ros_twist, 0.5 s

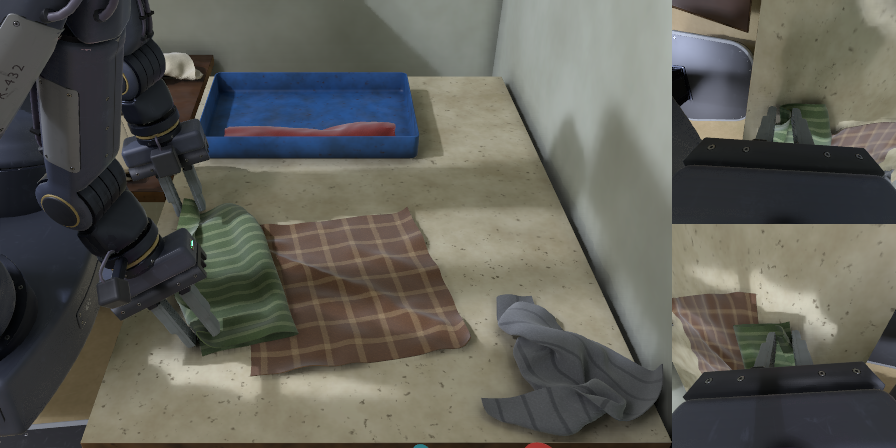R 304 -106 25, 43 -5 -90, -90 -8 -42, 22. L 278 158 28, 22 -2 -98, 97 7 21, 22. Base. Camera 398 -712 611, 9 80 -59, 99 -11 0

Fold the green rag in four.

right_twist: {linear: {x: -0.041, y: -0.004, z: 0.007}, angular: {x: 0.02, y: 0.15, z: 0.00}}
right_gripper: {position: 0.022}
left_twist: {linear: {x: -0.035, y: -0.004, z: 0.003}, angular: {x: 0.02, y: 0.18, z: 0.00}}
left_gripper: {position: 0.022}
cmd_vel: {linear: {x: 0.000, y: 0.000}, angular: {z: 0.000}}
